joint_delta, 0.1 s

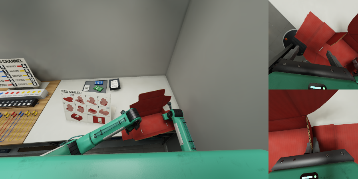R joints -3 9 0 93 16 -69 -17, 512 -290 18, 35 11 -93, 29 -96 0, 2. L joints 21 13 -62 105 24 -102 106, 381 -4 115, 2 0 -100, 65 -76 1, 100. Torso joints 914. Base. Head -2 49. Camera 125 -1 852, 65 -2 -76, -3 -100 0

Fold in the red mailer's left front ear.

R505497495476492513499498 L460487512529470471582500 T499 B500500500 E501500
